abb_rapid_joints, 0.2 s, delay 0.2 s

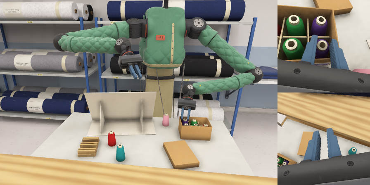R joints 72 64 -76 125 -136 49 49, 774 -225 410, 74 35 -58, 43 -90 -1, 14. L joints 41 46 -86 126 -8 -65 -103, 604 69 96, 76 -26 -60, -32 -95 0, 25. Torso joints 849. Base. Camera 1626 -236 653, -93 2 -36, 2 100 0
T_ROB_R: MoveAbsJ [71.6,63.8,-76.4,125.0,-136.4,49.1,48.7], vmax, fine, tool0;
T_ROB_R: g_MoveTo 13.8;
T_ROB_L: MoveAbsJ [40.5,46.3,-85.6,126.1,-8.4,-64.5,-102.9], vmax, fine, tool0;
T_ROB_L: g_MoveTo 25.1;
Set_torso [849.4];
Set_base [0.0,0.0,0.0];

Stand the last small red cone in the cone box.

T_ROB_L: MoveAbsJ [42.1,46.7,-85.0,128.1,-6.0,-65.8,-104.0], vmax, fine, tool0;
T_ROB_L: g_MoveTo 33.1;
Set_base [-0.1,0.0,0.0];
